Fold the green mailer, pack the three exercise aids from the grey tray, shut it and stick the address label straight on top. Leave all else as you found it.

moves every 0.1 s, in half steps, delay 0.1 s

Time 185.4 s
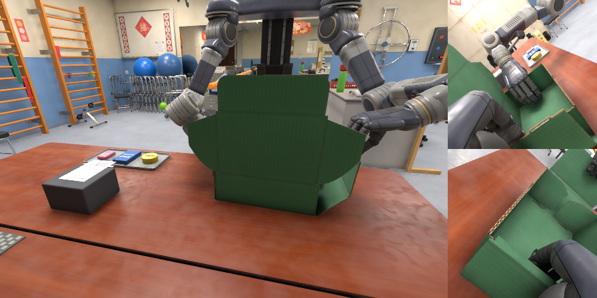C522 R507578389502600500598498479042t515518624i521576626m504575625r488576622l472578610e471536467 L577549370470595508591531474000t514460624i517448624m503448625r487447622l471445611e630529426

L442488513491496465500
Rm500502501 L442492513491496467500
L442496513490496469500
L442500513491496471500t504469484i503515493l501507497e482484472
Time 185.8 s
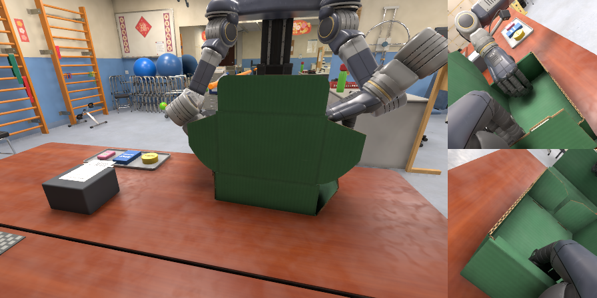C522 R507578389502600499598498479043t515518624i521576626m503576625r488576622l472578610e471536467 L566546373497600501596503472000t514460624i517448624m503448625r487447622l471445611e627526422

L454504509494496481500
L478506503496498492500
L494506500i499513494
R499516504i500499500m501501501 L501506498499496502500
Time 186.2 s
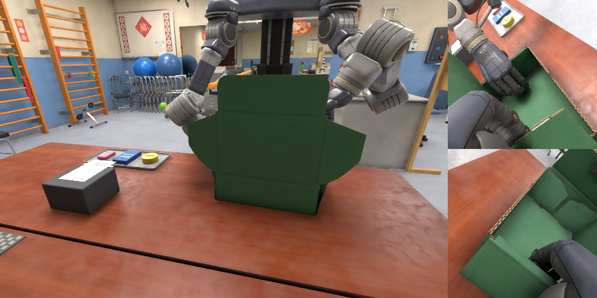C522 R506578389502600499598498479043t515518624i521576626m504576626r488576622l472578610e471536467 L559545374510599497595489472000t515460624i522448625m503448625r487447622l471445610e624523417

hold
Lt502482493i498507497m501505498r501504498l501504499
Rm500501501 Lt500498500i499501500m500501500r500501500l500501500
Lt500501500i500499500m500499500r500499500l500499500
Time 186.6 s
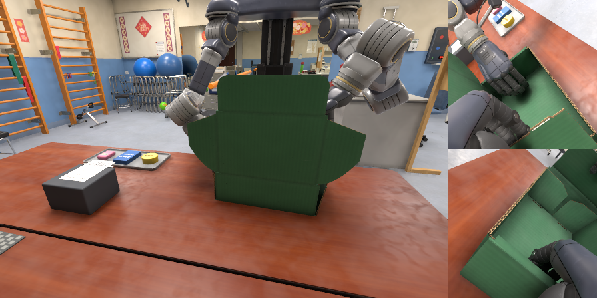C522 R507578389502600499598498478043t515518624i522576626m504576625r488576622l472578610e471536467 L559545374510599497596489473000t515461624i523448625m503448625r487447622l472444611e624523417

Ri499499500 Lt500502500i500497500m500497500r500497500l501499499
Lt500502499i500496499m500496499r500496500l501499499
Lt500505499i500493500m500492500r500492499l499489500
Lt500514499i500485501m500487500r500488499l498481499
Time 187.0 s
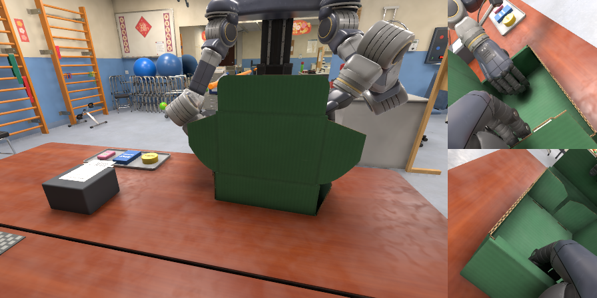C522 R507578389502600499598498479042t515518624i521575625m504576625r488576622l472578610e471536467 L559546374510599497596490474007t515466624i523444624m503444625r487443622l473441610e624524417

Lt500522499i499481501m500482500r501486500l500483499
Lt500521499i499485500m501485500r500489500
Lt501515499i499492500r500490500l501495499
Rm501501501 Li499497500
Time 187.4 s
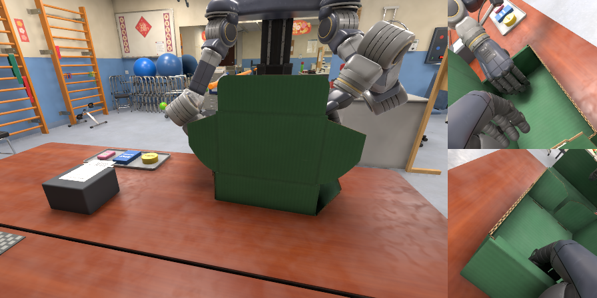C522 R507578389502600499598498479042t515518624i521576625m504576625r488576622l472578610e471536467 L559546374510599497596490474049t515489623i522425625m504425625r488428622l472422609e624524418

Lt500496501l500499500
Lt500491501
Rm501501500 Lt500490501
Lt500493501
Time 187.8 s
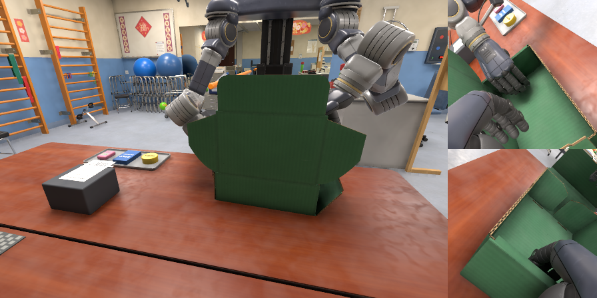C522 R507578389502600499598498479042t515518624i521575625m504576625r488576622l472578610e471536467 L560546374510599497596490474049t515487624i521423625m504423625r487423622l472420609e624524418

Ri499499500 Lt500495500
L507498498501500503500t500496500
Rm500500501 L525492494504500512500
L541484491505500521500t499500500
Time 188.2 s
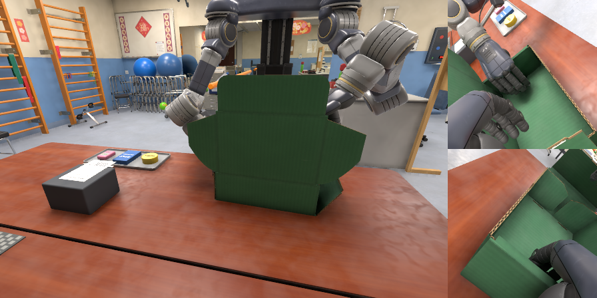C522 R507578389502600500598497479043t515518624i521576625m505576625r488576622l472578610e471536467 L561546374507600497596492474044t515482624i521423625m504423625r487423622l472421609e624524418

L548478490506500525500t500502500
L554478485507500528500t500502500
L562484482509502529500
Rm499500501 L571494481509504529500
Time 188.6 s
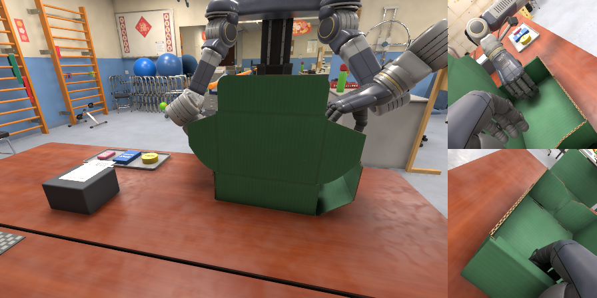C522 R507578389502600499598498479042t515518624i521575625m505575625r488576622l472578610e471536467 L572541371487599503596513474045t515483624i521423625m504423625r488423622l472421609e629526422

L582506478508504524500
L587518476507506522500e534476495
L587526476506506524500e538464488
Ri501499500m500501501 L578532479507504522500e524468485
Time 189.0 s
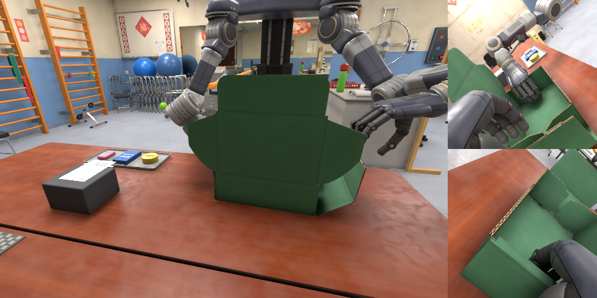C522 R507578389502600499598498479042t515518624i520575625m504575625r488576622l472578610e471536467 L589543366468594510590534472045t515483624i521423625m504423625r488423622l472421609e635523422

L556540486506502519500e507478481
Ri501499501 L531536492505500517500e499486485
L511518498
hold
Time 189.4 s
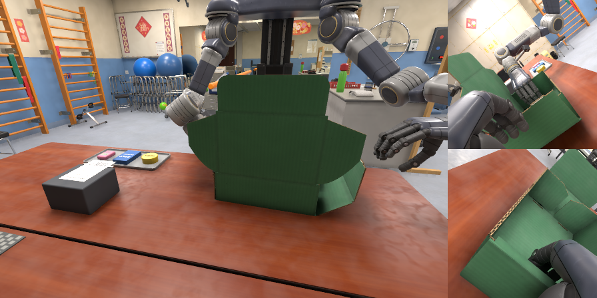C522 R507578389502600499598498479042t515518624i521575625m504575625r488576622l472578610e471536467 L600551363454588515583548473045t515483624i521423625m504423625r488423622l472421609e638518419

hold
Ri500500501m499501501 L479518505501500503500
L462536510502500505500
L451536512503500510500
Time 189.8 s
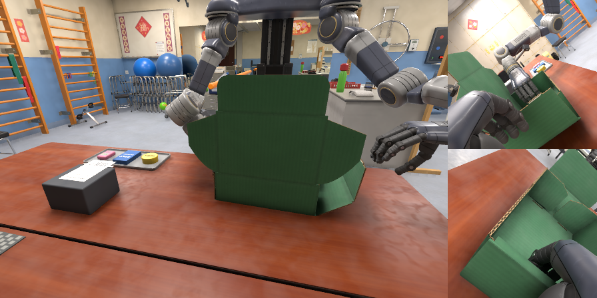C522 R507578389502600499598498479042t515518624i521575626m504575626r488576622l472578610e471536467 L597554363453587515583549473045t515483624i521423625m504423625r487423622l472421609e637518419

Ri501500500 L447526513504500512500
L441512515505500517500
L439498516506500519500
L436494518506500519500
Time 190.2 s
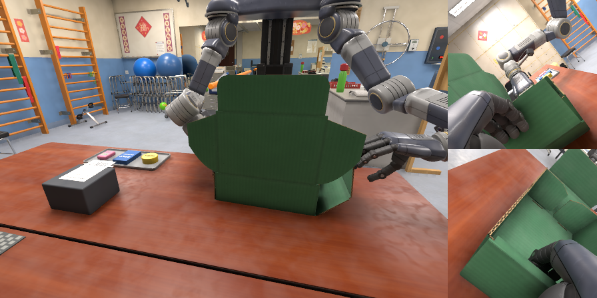C522 R507578389502600499598498479042t515518624i521575626m504575626r488576622l472578610e471536467 L585558367444581518577559475045t515483624i521423625m504423625r488423622l472421609e631524421

Ri500500499m500502500 L436496518506500519500
L436500518505500517500
L436502518504500512500
L440502519501500503500e484516515
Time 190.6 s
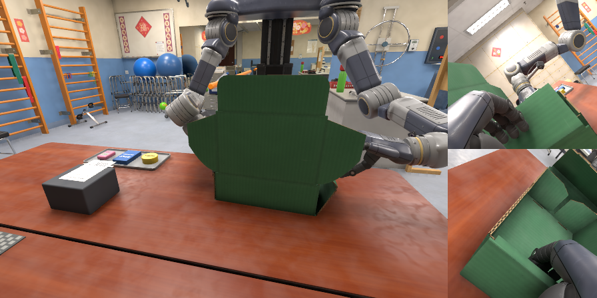C522 R507578389502600499598498479043t515518624i521576625m504576625r488576622l472578610e471536467 L571557371434572522568570477045t515483624i521423625m504423625r488423622l472421609e625529424

Ri500499501 L446502519496500492500m500500501e493516519
Rm500501502 L463502514494500481500
Ri499499501 L480504508491500471500m500499501
L488504504489500466500
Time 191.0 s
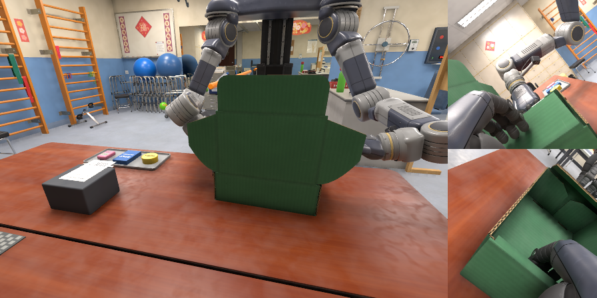C522 R507578389502600499598498479043t515518624i521576625m504576625r488576622l472578610e471536467 L561558374439576521572565476045t515483624i521423625m504424625r488423622l472421609e623532427

L490506505489500466500
L490506503491500471500
L492504504493500478500
L495502502496500488500
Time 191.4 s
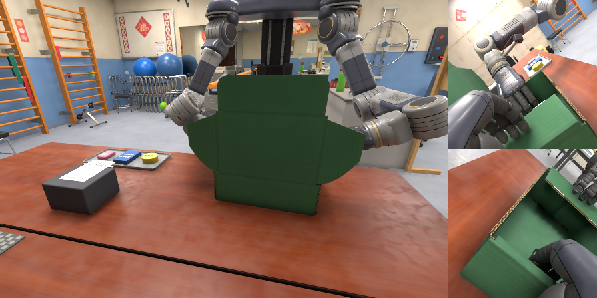C522 R507578389502600499598498479042t515518624i521575625m504576625r488576622l472578610e471536467 L560559374461591513586541471045t515483624i521423625m504423625r488423622l472421609e624532428

hold
hold
Rm501501501 L497506501495500485500t500496500i500504500m500504500r500504500l500504500
L493512502491500471500t500495500i500505500m500505500r500505500l500505500
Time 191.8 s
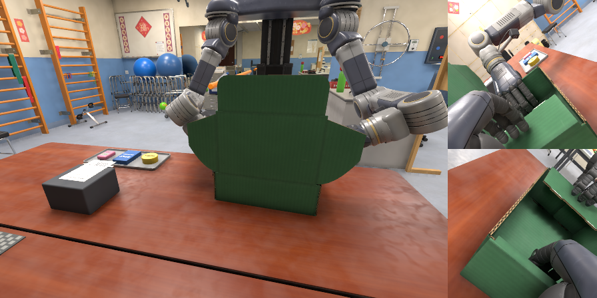C522 R507578389502600499598498479042t515518624i521575625m504576625r488576622l472578610e471536467 L560560374464593512588538471045t515483624i521423625m504423626r488423622l472421609e624532428

L493516502491500467500i500505500m500506500r500505500l500505500
L497520501490500469500t500496500i500504500m500499500r500505500l500505500
L499522502489500471500t500501500i500504500m500498500r500505500l500505500
L500520500492500474500t500495499m500503499r500505500l500505500e503492491
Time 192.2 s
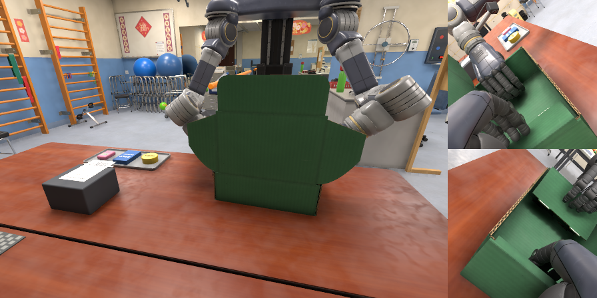C522 R507578389502600499598498479042t515518624i521575625m504576625r488576622l472578610e471536467 L560563374486599505594515469035t515478624i521429625m504427626r488429622l472427609e624531426

L502518501495500483500t500494499e505492493
L504518499496500492500t500493499i500502499m500504499
L504516499499500497500i500503499m500503500r500502500l500502500
L504516499t500497499
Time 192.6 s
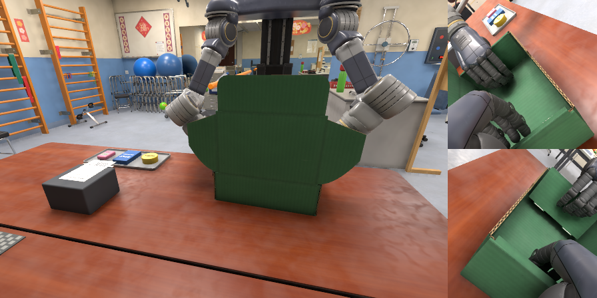C522 R507578389502600499598498479042t515518624i521576625m504576625r488576622l472578610e471535467 L561568374500600500595500468027t515472623i521431625m504430624r488434622l473432609e625530425

L505514498t500498500m500502500r500502500l500502500
L507514498i500503500
L507516498
Rm500500501 L507516498t500499500
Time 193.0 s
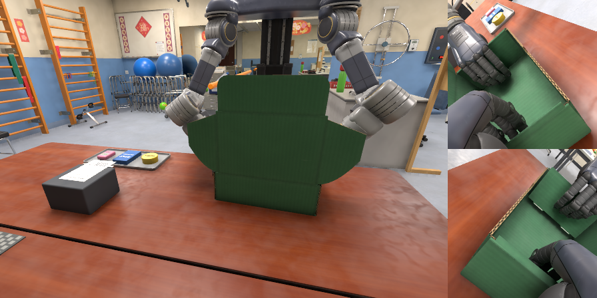C522 R507578389502600499598497479043t515518624i521576625m504576625r488576622l472578610e471535467 L561570374499600500595501468024t515470623i521432625m504432625r487434622l473434609e624530426

L507512498
L507510498t500498499i500504499m500502500
Ri500498500 Lt500496499i500506499m500503500l500502500
Lt500495499m500504500r500502499
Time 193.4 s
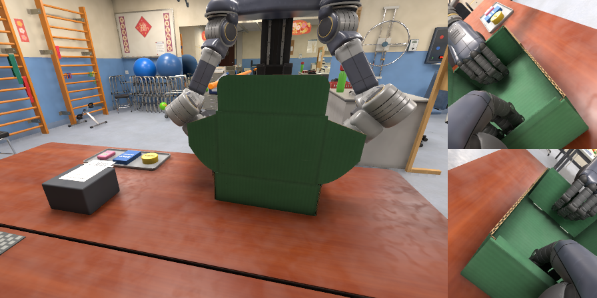C522 R507578389502600499598497479043t515518624i521576625m504576625r488576622l472578610e471535467 L561572374499600500595501468022t516469623i521432625m504432625r487434622l473434609e624531426

Lt500495499i499507499
Lt501495499r500502499
Ri500498501m500500501 Lt501494499i499507499m500503499
Lt501492498i500509499m500505499l500501500
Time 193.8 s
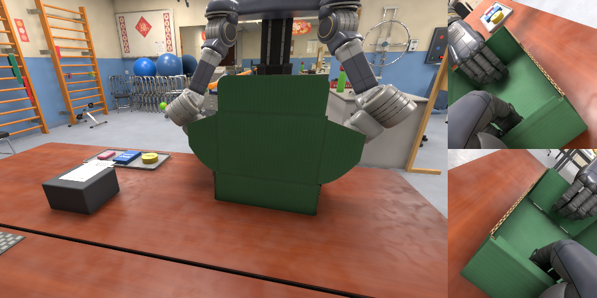C522 R507578389502600499598497479042t515518624i521576625m504576625r488576622l472578610e471536467 L562572374499600500595501468018t515467623i521433625m504433625r487435621l473436609e624531426

Lt501491497i500510498m500506498l500502500
Lt501489496i500511497m500506498l500502500
Lt501488496i500511497m500506498l500502500
Lt501488496i500511497r500502500
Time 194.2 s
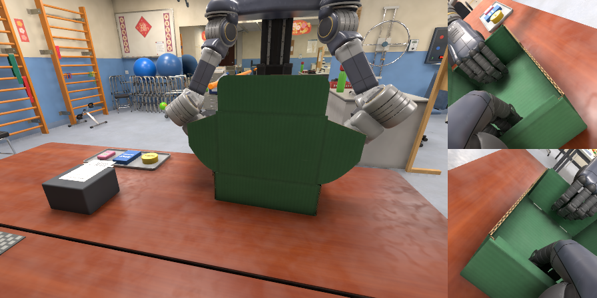C522 R507578389503600499598497479042t515518624i521575626m504575626r488576622l472578610e471535467 L562572374499600500595501468015t515465622i521435625m504435625r487436621l473438609e624531426

Ri500499499 Lt501487496i499512497
Lt501486495m501506498
Lt502485495i499513496m501507498r500502500
Lt502484494i500514496r500503499l500501500
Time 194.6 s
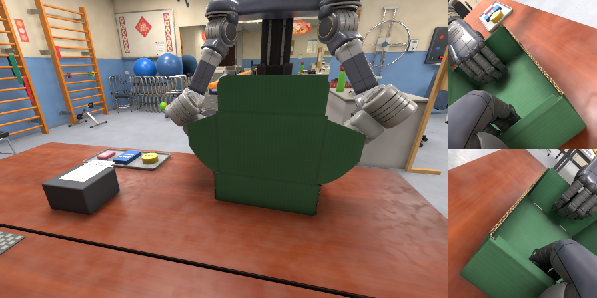C522 R507578389502600499598497479042t515518624i521575625m504575625r488576622l472578610e471535467 L562572374499600500595501468013t515464622i521436625m504436625r487437621l473439609e624531426

Lt502483494m500508498
Lt502482493i499515495r501503499
Lt502480492i499516495m500508497l500501500
Lt502479491i499516494m500509496
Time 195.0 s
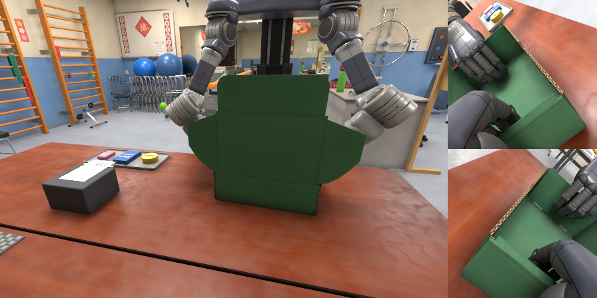C522 R507578389502600499598498479042t515518624i521575625m504575625r488576622l472578610e471536467 L562572374499600500595501468011t515463622i521437625m504437625r488438621l473440609e624531426

Ri500499501
Lt503477491i499517494m500509497l500501500
Lt503476490i499518494
R497504503 Lt503475489i499519493m501510496
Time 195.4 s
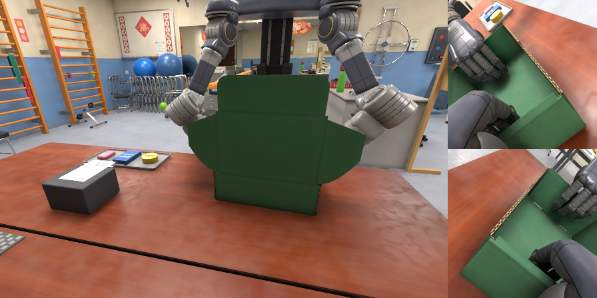C522 R507578389502600499598498479042t515518624i521575626m504575625r488576622l472578610e471536467 L562572374500600500595500468010t515463622i521437625m504438625r488438621l473440609e624531426

R497476503
R499442504 L500500500t504475488i499519492m501510495r500503500l500501500
R499410502i500500499m500500499 Lt504474487i499520492
R506402502498506499500i500501499 Lt504473486m500511495l500502499
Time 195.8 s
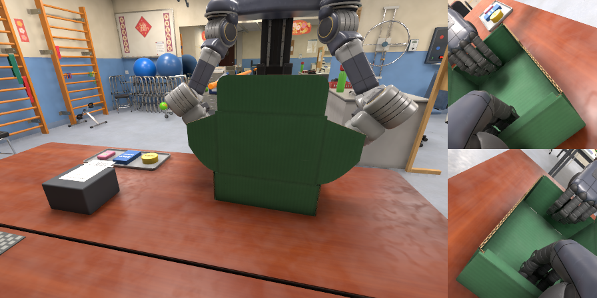C522 R506572390501600500598499479042t515518624i521574626m504576626r488576622l472578610e470535466 L562572373500600500595500468008t515461622i521438625m504438625r488439621l473441609e624531426

R518416504497514497500 Li499521491r500504499l500503499
R528438506496524494500i500501500e499502504 Lt504472486
R536464506494530494500
R542484507494534494500
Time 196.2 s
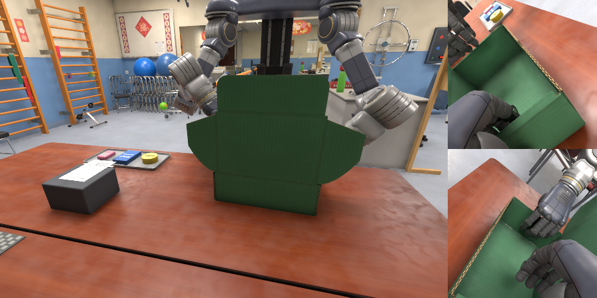C522 R511553390503600497594496465042t515518624i521575625m504576625r488576622l472578610e468533465 L562572373500600500595500468007t516461622i524439625m504439625r488440621l473442609e624531426

R542490507493536491500
R542490507493534491500
R542490507493534491500 Lt503472485i496522490r500504499l501501500
R542490507492534493500
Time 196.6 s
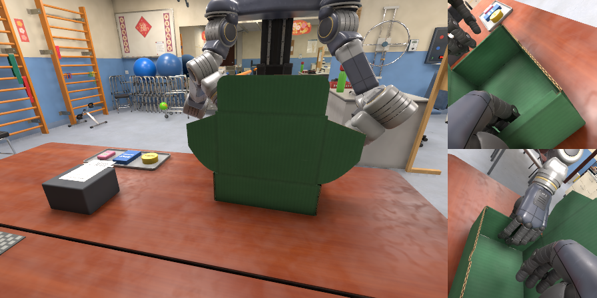C522 R520550391508599490581488442042t515518624i521575625m504576625r488576622l472578610e475539472 L562572373500600500595500468006t517461622i523439625m504439625r488440621l473442609e625531426

R542490507492536493500
R542490507493536491500
R542490507493534491500
R543490509492534493500
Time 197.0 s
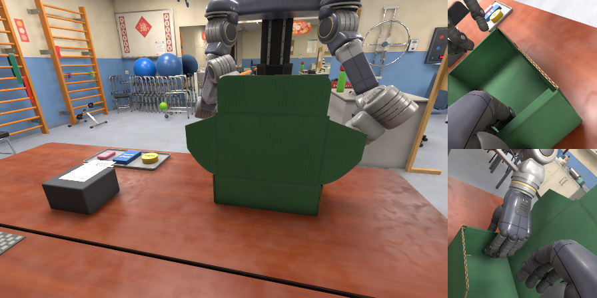C522 R530548391510598482561480423042t515518624i521575625m504576625r488576622l472578610e484544479 L562572373499600500595501468006t516460621i518439625m503440625r487441621l474443609e624531426

R543490509492534493500
R540490506493532491500 Lt503474486m501510495l499500500
R534492506494528494500
R524494504495522496500
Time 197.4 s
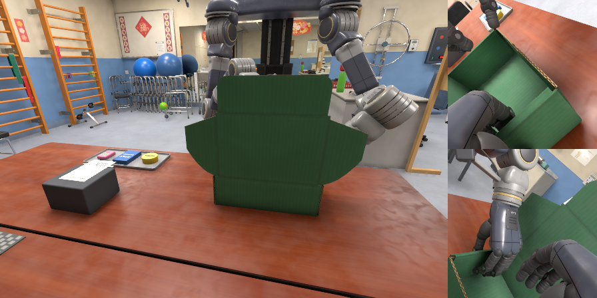C522 R539546392511596474539472412042t515518624i521575625m504576625r488576622l472578610e492546485 L562572373499600500595501468005t516460621i518439625m503440625r487442621l473443609e624531426

R512498502
hold
R499500502500500500500
hold
Lt502474487m501510495
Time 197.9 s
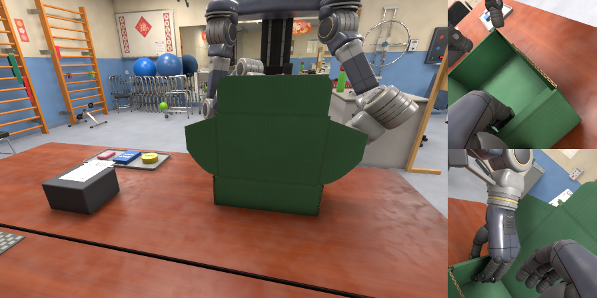C522 R542545392510596472532471410042t515518624i521575625m504576625r488576622l472578610e493546485 L562572373499600500595501468005t516459621i518439625m503440624r487442621l473443609e624531426

hold
hold
R497498503
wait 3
Rt502501500i500502500
Rt522510500i501512501m500509502r499502500
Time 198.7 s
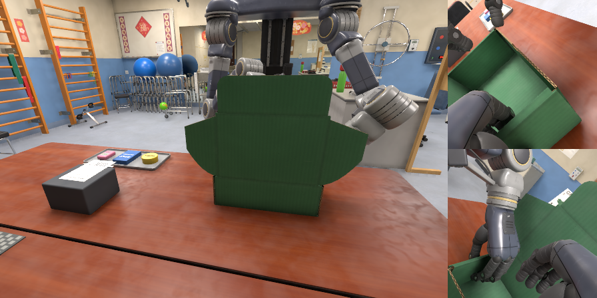C522 R542545392510596472532471410042t515518624i521575625m504576625r488576622l472578610e493546485 L562572373499600500595501468005t515460621i518439625m504440624r487442621l473443609e624531426

Rt545532490i503542492m500528503r499517501l498507499 Lt502475487i502523489
Rt549553473i504552482m500560490r497539496l494518496
Rt526563458i504545476m500561478r496554484l490534485
Rt494556460i503526481m500541476r496546477l491532482
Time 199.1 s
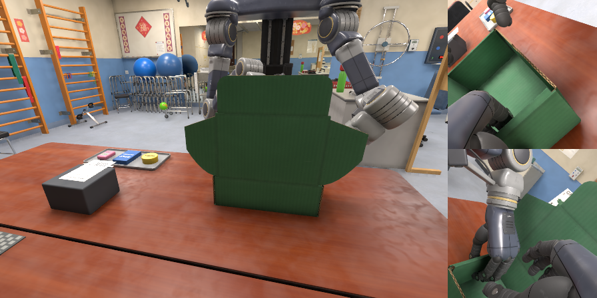C522 R542545392510596472532471410050t562548615i524615618m504610628r486597623l470586608e493546485 L562572373499600500595501468004t515460621i516440624m504441624r487442621l473443609e624531426

Rt486533475r498522486l494523482
Rt491511492i500504496l498510490
Rt498496504i495485514m500488510r500495504l500503497
Rt495482512i490453528m500440522r502464517l502485511
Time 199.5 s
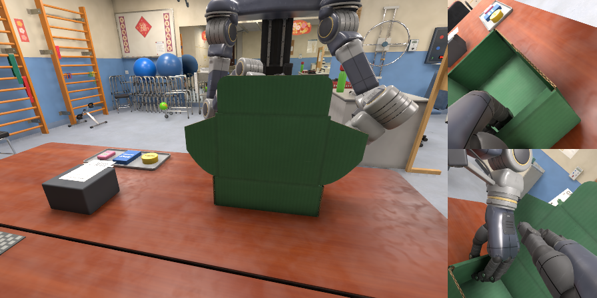C522 R542545392510596472532471410029t560602574i526641599m504651604r483640603l460620588e493546485 L562572373499600500595501468004t515460621i516440624m504441624r487442621l473443609e624531426

Rt485468513i492423525m501404495r505418503l508447515 Lt502475488i504523490r500502500
Rt473459504i497426509m502416459r506414467l515424488
Rt471463494i500455498m502458455r505446451l513441461
Ri501484497r502484465l512476460 Li504524489r500503499
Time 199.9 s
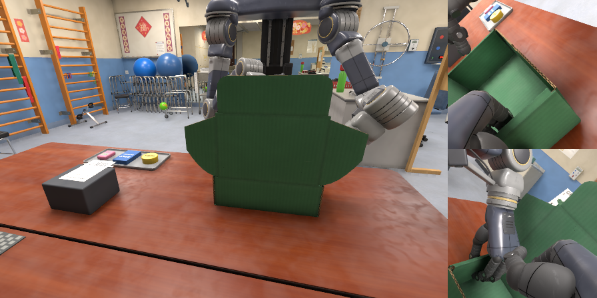C522 R542545392510596472532471410000t543571588i517566629m505553602r488556605l466562600e493546485 L562572373499600500595501468004t514460621i516440624m504441624r487442621l473443609e624531426

Rt490488498i500495498m501498493r501497488l504497480
Rt495496497m500500495r500499493l501500494 Lt501474487i503523489
Rt498498499i500498500r500500495 Li501521490r500502500
R509500499500502500500t497498498i500497499
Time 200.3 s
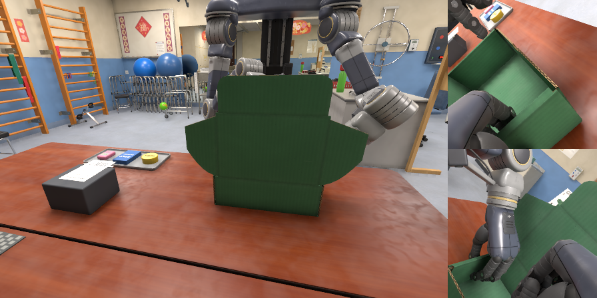C522 R542545392510596472532471410000t524546583i517548624m506543577r490540569l478539560e493546485 L562572373499600500595501468004t515460622i520440624m504441624r487443621l473443609e624531426

R532502492500504500500m500500499 Li497517492
R559506485500506500500i500499500 Lt501472486i492507497m500506497
R578508479500510500500 Li493509497l501502499
R580512480500510500500i500502501 Lt503471486i496517494m501509497r501506498l502503499
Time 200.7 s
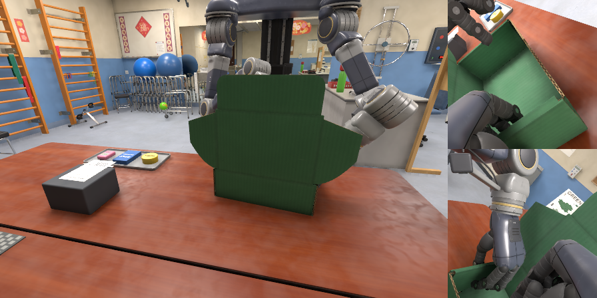C522 R549546390509596472529471409000t521545581i517546624m506544575r490540566l478539560e491545478 L562572373500600500595500468004t513461622i524442624m504442624r486441623l472441609e625531426

R563522484499508497500i500501500 Li497519492m501510496
R539532491499506497500 L499504502
R518538498 L499512502
R504538501i500499500e495504513 L501518503t504471485i496518492r501506498
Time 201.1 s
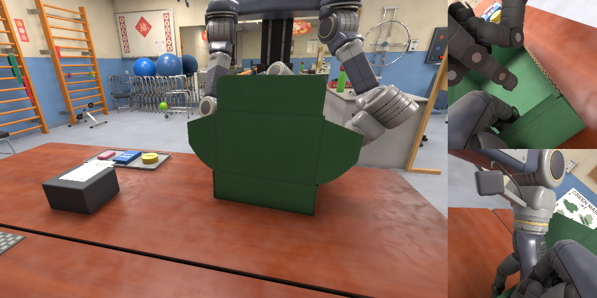C522 R562551386507596472523471407000t521544581i517548624m506544574r490540566l478539560e493542466 L562572373499600500595501468003t514460622i524442624m504442624r486442622l472442609e624531426

R495534502i500498500 L501526503
R493530502i500499500 L501530503t506468483i496519492r502507497l500501500
R492528499i500501500
R490528499 L501526503
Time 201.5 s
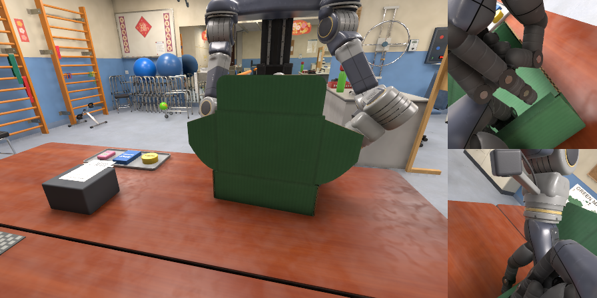C522 R563558387508595471523470407000t521544581i517547624m506543574r490540566l478539560e493543470 L562573373499600499595501468003t514460622i519443624m504443623r487443622l473443609e624531426

R488530498
R488528498m501501501
Ri500502501
Rr500501500
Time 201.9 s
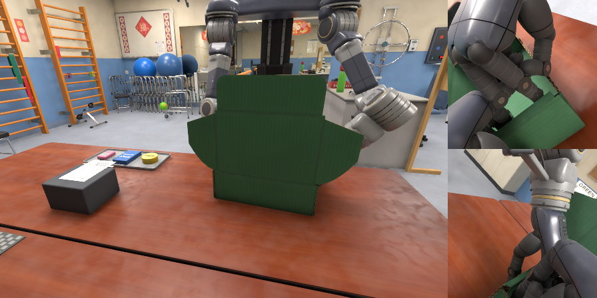C522 R561564387508595470523469408000t521544580i518546624m506543574r490540566l478539560e493545475 L562573373499600500595501468003t514461622i516443624m504443623r488443622l472443609e624531426

hold
hold
R493488495502506501500
R492472497502510501500r500500501
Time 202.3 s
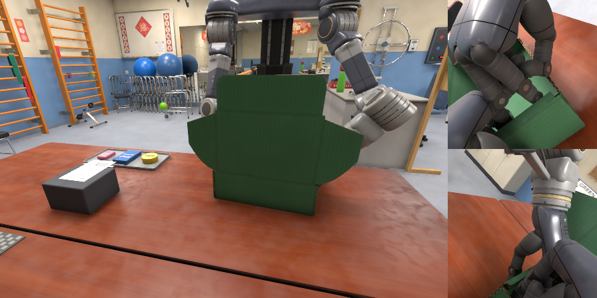C522 R561564387508595471524470408000t521545580i518548625m506543574r490540566l478539560e493545475 L562573373499600500595501468003t514461622i516443624m504443623r488443622l472443609e624531426

R498454495501514498500
R506448494501518498500
R522468493500512500500
R529492491500506500500
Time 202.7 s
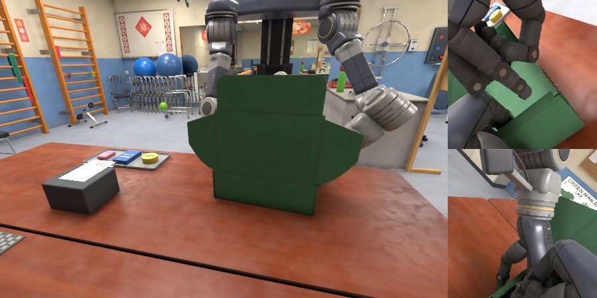C522 R561556387505596471514471405000t521544580i518548625m507544575r490540566l478539560e494543468 L562573373499600500595501468003t514461622i516443624m504443623r488443622l472443609e624531426

R517512495
R503522499
R495528502
R491530501m499500500
